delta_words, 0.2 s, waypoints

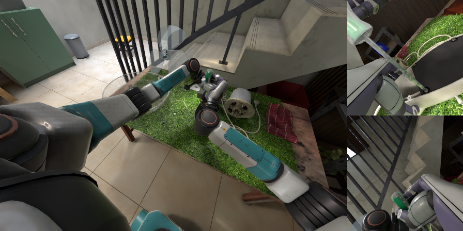R 148 271 435, -27 2 96, 94 -23 26, 16, tips 16 31 121, 21 62 123, 4 61 123, -12 59 119, -27 59 108. L 211 451 486, 24 97 8, -89 18 42, 71, tips 15 -6 122, 21 -96 121, 3 -88 123, -12 -86 119, -28 -88 105. Camera 544, 0 77 64, 100 0 0

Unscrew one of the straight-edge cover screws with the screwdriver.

R right 1 down 5 away 2 tipnear 2 ccw 17 tipright 2 close 15t498526489i500483495m500494498r500497499 L down 1 tipaway 0 close 15t502485499i501504501m501506500r499502500l500500500
